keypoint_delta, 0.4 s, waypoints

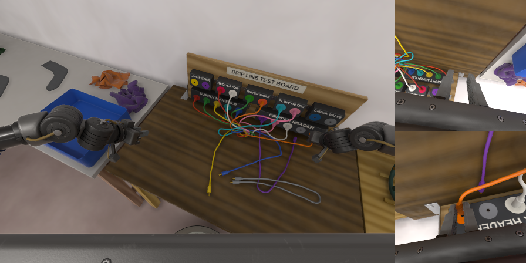R 535 653 416, 23 82 52, -91 0 41, 14. L -221 551 396, 32 75 58, -88 0 48, 28. Base. Head 0 54. Camera 725, 0 81 58, 100 0 0

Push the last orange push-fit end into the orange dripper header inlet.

R507502504488500507513500495 L501500500 B500500500
